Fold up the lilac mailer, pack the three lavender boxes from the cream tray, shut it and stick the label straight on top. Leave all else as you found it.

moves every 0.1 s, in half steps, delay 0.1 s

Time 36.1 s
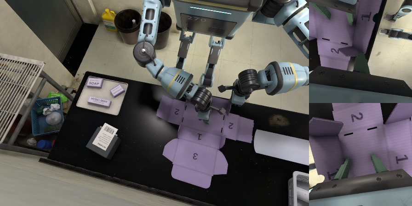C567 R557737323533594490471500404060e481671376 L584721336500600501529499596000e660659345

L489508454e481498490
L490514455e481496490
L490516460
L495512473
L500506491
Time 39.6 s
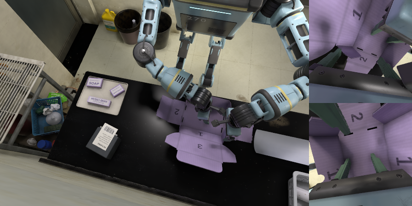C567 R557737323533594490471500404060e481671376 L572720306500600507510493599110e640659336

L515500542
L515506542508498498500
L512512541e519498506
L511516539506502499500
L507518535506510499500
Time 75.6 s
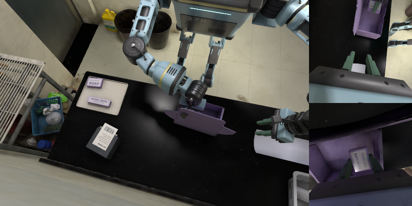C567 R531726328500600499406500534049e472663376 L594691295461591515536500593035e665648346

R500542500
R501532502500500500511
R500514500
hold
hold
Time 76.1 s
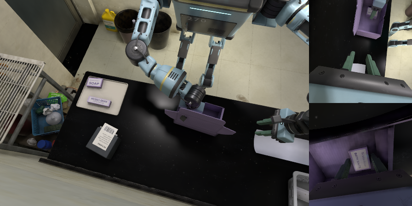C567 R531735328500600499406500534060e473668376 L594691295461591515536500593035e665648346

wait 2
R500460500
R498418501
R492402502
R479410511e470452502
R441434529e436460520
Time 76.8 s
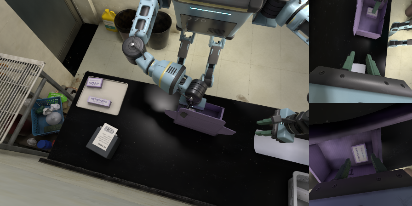C567 R531721328500600499406501534060e471662376 L594691295461591515536500593035e665648346

R402460545e404474541
R381480553
R380488551500496500512
R394496544501478502500
R405502538503456501500
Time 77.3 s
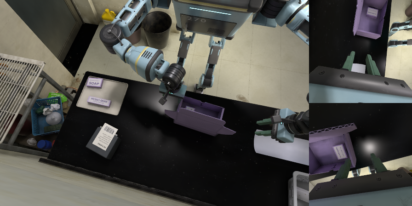C567 R506710339500600498406501533060e447655388 L594691295461591515536500593035e665648346

R398508538503444501500e430490573
R383510543500442500500e427488588
R375510545500442500500e434492593
R375510545503440501500e442494596
R376510544503440501500e453492592
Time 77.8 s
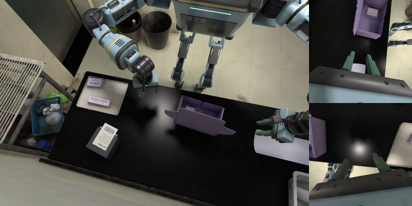C567 R476711351500600498401500486072e427653410 L594691295461591515536500593035e665648346

R376512544501440502500e461492593
R376512544500440500500e469492591
R375512545500440500500e476494587
R376508543498440501500e482490582
R376510544501438502500e488488567
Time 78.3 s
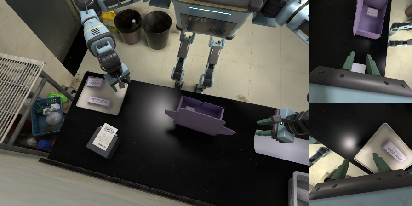C567 R442714363501600499424500435072e417651435 L594691295461591515535500593035e665648346

R376510544501438502500
R376510544501440502500
R375510545501440502500
R384510541498444501500
R430506525498464501500
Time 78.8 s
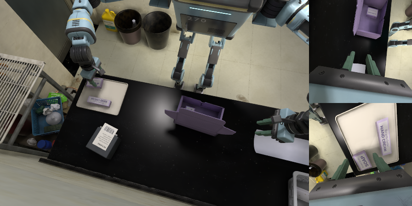C567 R409717376500600500470500405072e415650451 L594691295461591515535500593035e665648346

R475502509
hold
hold
hold
hold
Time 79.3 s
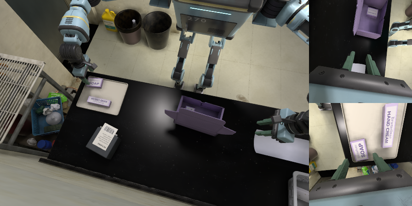C567 R399718379500600500486500401072e415650453 L594691295461591515535500593035e665648346

R502500499
hold
R502500499
hold
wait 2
R505542502502498499500
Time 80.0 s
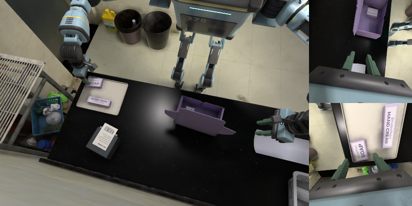C567 R400718379500600500486500401072e415650453 L594691295461591515536500593035e665648346

R508582503
R505586502500498500500
R503562501
R501532502
R500510500
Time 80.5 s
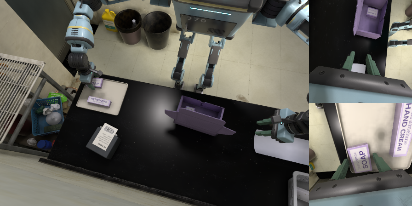C567 R401735380500600500487500401072e416654450 L594691295461591515536500593035e665648346

hold
R502500499500500500497
hold
R500500500500500500497
hold
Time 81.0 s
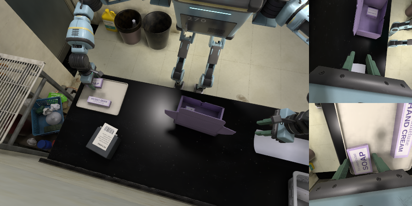C567 R401735380500600500487500401066e416654450 L594691295461591515536500593035e665648346

R500500500500500500497
hold
R500500500500500500497
hold
R500500500500500500497
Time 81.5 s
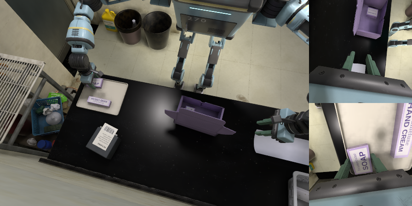C567 R401735380500600500487500401060e416654450 L594691295461591515536500593035e665648346

hold
R500500500500500500497
hold
R500500500500500500497
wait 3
R500458500
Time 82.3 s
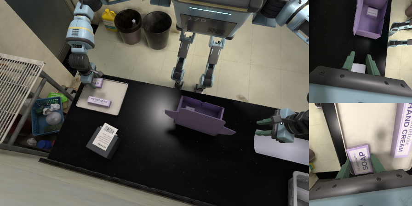C567 R401735380500600500487500401055e416654450 L594691295461591515536500593035e665648346

R500418500e497472515
R504400498e497466515
R515406494
R540424486
R568444475500502500500
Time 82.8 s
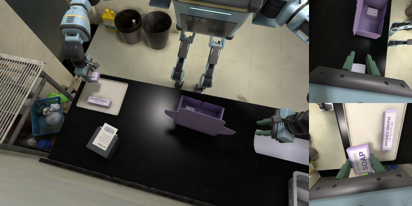C567 R403714379500600500487500401055e415649453 L594691296461591515536500593035e665648346

R596470463500506500500
R616490458500508500500
R624500456502508499500
R624500456502508499500
R625500455500508500500e512502424
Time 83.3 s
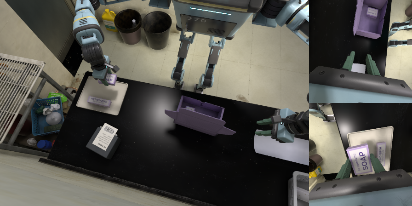C567 R432709368500600500481500402055e415649444 L594691295461591515536500593035e665648346

R624500456499508498500
R624498456499506498500
R624498456500506500500
R625500455500508500500e543506401
R624500453500508500500e552504401
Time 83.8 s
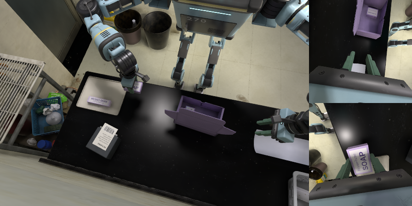C567 R466709355500600500474500403055e421651421 L594691295461591515536500593035e665648346

R623498454500508500500e560504403
R624500456500508500500e567508408
R624500456499508498500e579504409
R622500457499508498500
R614502459
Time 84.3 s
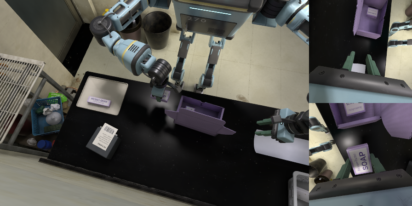C567 R499709343500600500467500406055e439652395 L594691295461591515536500593035e665648346

R606502460500502500500
R601506461
R601508461e592502452
R603508460e598502458
R603508460e602498462
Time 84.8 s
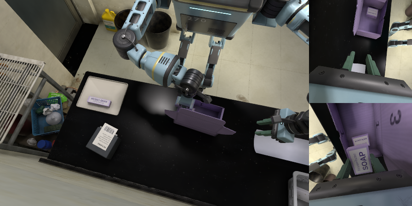C567 R528710331500600501465501406055e464654377 L594691295461591515536500593035e665648346

R601510461
R593506462
R559502478
R519502492
hold
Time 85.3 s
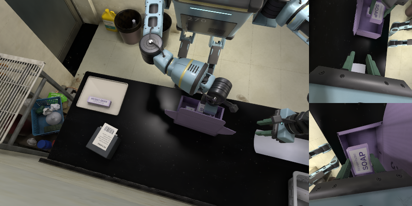C567 R550712323500600501465501406055e490654370 L594691295461591515536500593035e665648346

hold
R500498500
hold
hold
R500498500
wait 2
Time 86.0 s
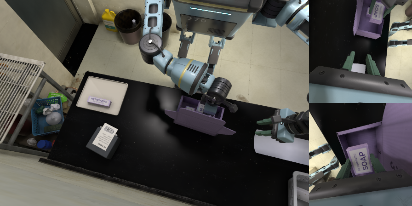C567 R550712323500600500465500406055e490654370 L594691295461591515536500593035e665648346

hold
R499524498
R499550498
R500566500
R500566500
R500562500
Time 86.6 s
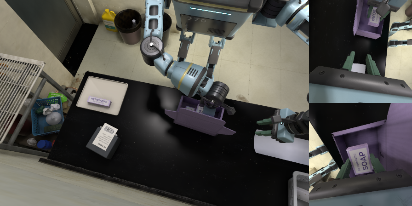C567 R550721323500600500466500406055e491659371 L594691295461591515535500593035e665648346

R500554500
R500542500e506514503
R500530500497500499511
R499514498
R500504500500500500500
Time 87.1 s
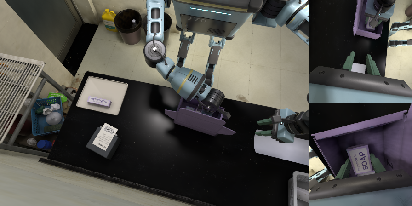C567 R550734323500600500465500406063e492666372 L594691295461591515536500593035e665648346

hold
hold
hold
R500460500
R498420501
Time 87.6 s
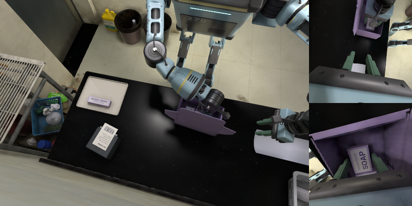C567 R549734323500600500465500406066e493666372 L594691295461591515536500593035e665648346

R492404502
R480414508
R441440524e429464506
R402468542
R382482551
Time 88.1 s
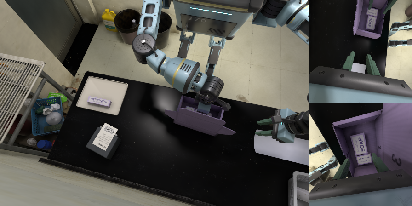C567 R541713326500600499465499406066e483656372 L594691295461591515535500593035e665648346

R378486552
R377488549e385490556
R375494545503500501497e393488563
R372500535e403494569
R369504526503498501497e411498576
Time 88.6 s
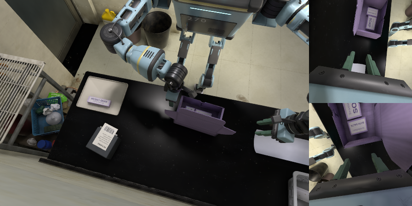C567 R508710339500600499465499406063e450653385 L594691295461591515535500593035e665648346

R372508518500496500497e425496573
R371512513500496500500
R370512510501496502497
R369512508501496502500
R370512510500496500497
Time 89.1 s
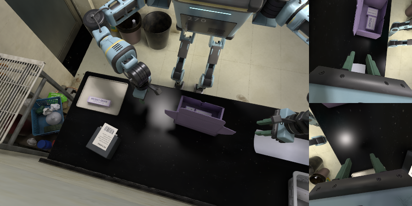C567 R472712344500600500469500405057e430653405 L594691295461591515535500593035e665648346

R370512510e467494558
R371512509500498500497e474492550
R370512507500496500500e479494542
R369512508500496500500
R369510508501496502500
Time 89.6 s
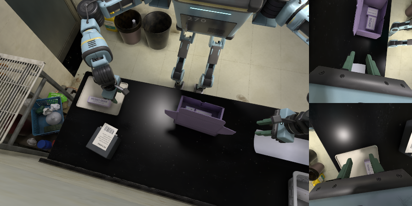C567 R437715347501600500472500404051e422652420 L594691295461591515535500593035e665648346

R371510509501496502500
R380512509
R426508505498498501500
R476502501
hold
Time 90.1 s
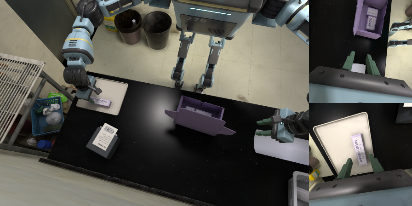C567 R409718349501600500474500403051e421653424 L594691295461591515535500593035e665648346

hold
hold
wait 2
R501502497
hold
hold
